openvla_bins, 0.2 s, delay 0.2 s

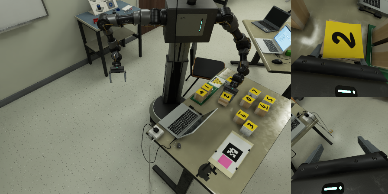R -231 -134 1556, 6 100 -4, -100 6 -5, 110. L 696 20 1620, -48 87 15, -75 -49 45, 78. Base. Camera 1259, 0 -67 -74

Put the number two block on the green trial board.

128 128 128 128 128 128 255 128 127 127 128 128 128 166 128 128 128
